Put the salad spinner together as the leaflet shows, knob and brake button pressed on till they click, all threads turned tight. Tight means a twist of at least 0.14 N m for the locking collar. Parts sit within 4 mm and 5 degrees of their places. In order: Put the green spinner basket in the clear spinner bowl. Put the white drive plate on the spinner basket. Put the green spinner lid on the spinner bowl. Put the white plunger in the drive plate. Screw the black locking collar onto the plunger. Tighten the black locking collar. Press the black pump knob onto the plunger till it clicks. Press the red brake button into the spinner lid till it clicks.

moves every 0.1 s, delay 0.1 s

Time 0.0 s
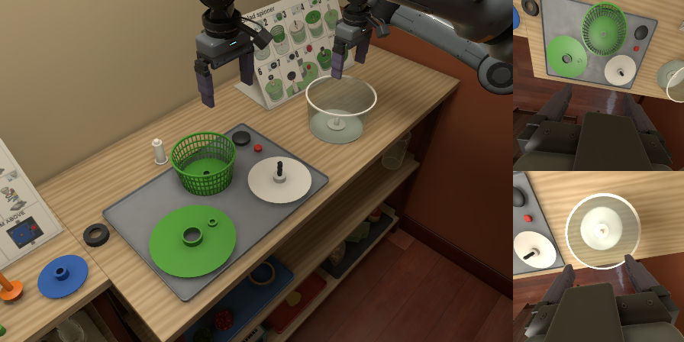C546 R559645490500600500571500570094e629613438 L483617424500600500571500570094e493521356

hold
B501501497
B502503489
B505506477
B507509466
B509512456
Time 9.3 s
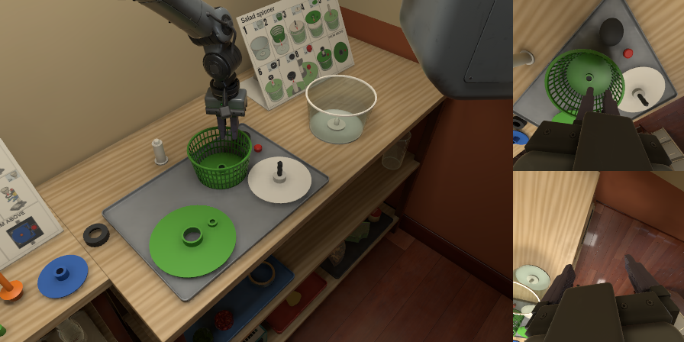C546 R655648512499600500597501477094e649613424 L477670452500600501599500486027e446548412

L484504483
L492504492500501500500
hold
hold
hold
L500500500
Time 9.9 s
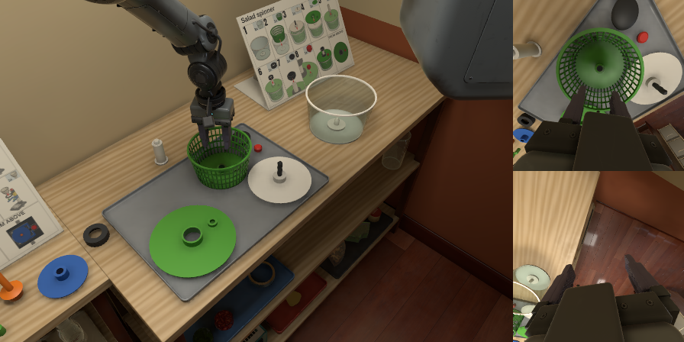C546 R655648512499600500597501477094e649613424 L471671446500600500598500482046e444546404

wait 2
L500508503
L501519506
L502532510
L502542511
L502545508e515524532
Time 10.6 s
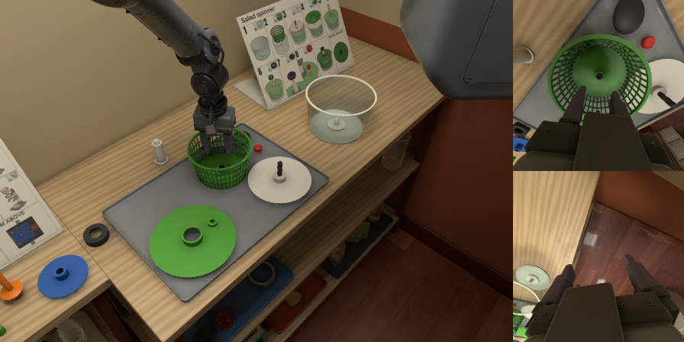C546 R655648512500600500597500477094e649613424 L471681449500600500598500482046e446550410

L501541505500500500471
L500529503
L500517500
L500507499
L500502500
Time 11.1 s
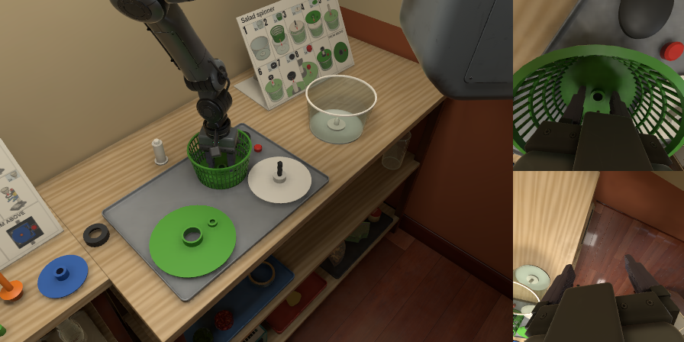C546 R655648512500600500597500477094e649613424 L472698451500600500598500482046e453561422

hold
hold
hold
hold
L500490500
L502479501500501500500
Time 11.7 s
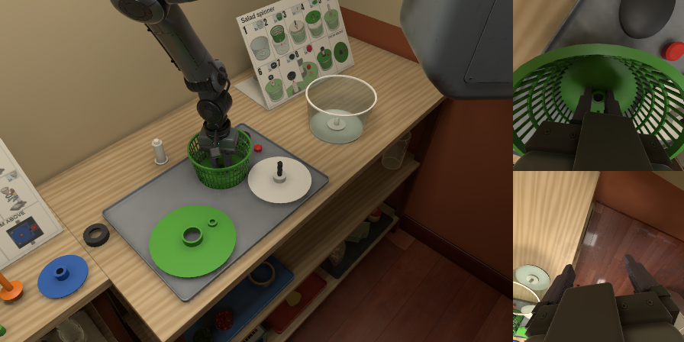C546 R655648512499600500597500477094e649613424 L472698451500600500598500482026e453561422

L509467506500503500500
L520459512500505500500
L532459518500506500500e498483505
L540465522500506500500
L545471524500506500500
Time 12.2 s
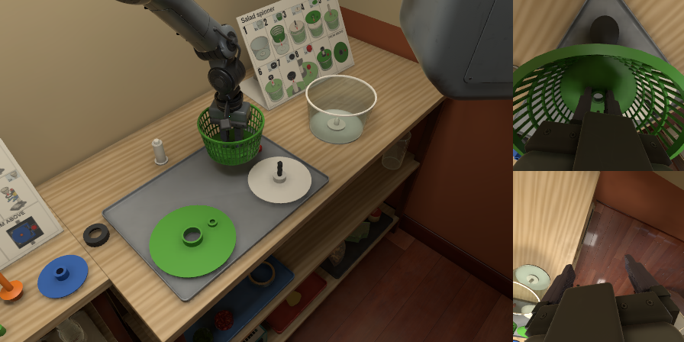C546 R655648512499600500597501477094e649613424 L483678457500600501597500474026e449553420

L547475525499506500500
L549479527499506500500
L550482527500506500500
L550485527500506500500e528501540
L550488528500506500500e533501541
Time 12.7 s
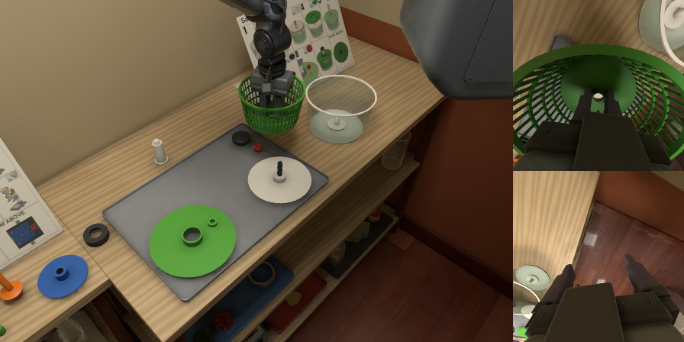C546 R655648512500600500597500477094e649613424 L510666471500600500593500463026e458553436

L551491529500506500500e537503539
L552494528500506500500e541505537
L552496528500506500500e542505533
L552498528500505500500e545505530
L551500527500505499500e546504526
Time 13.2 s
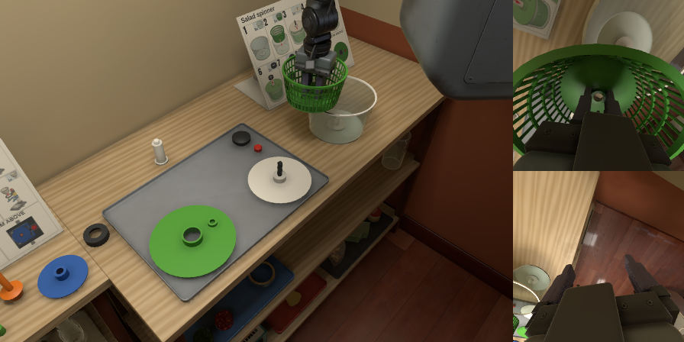C546 R655648512500600500597500477094e649613424 L539662487500600500588500453026e480555457

L546502525501505500500
L535503519501504500500
L523503512500503500500
L510501506
hold
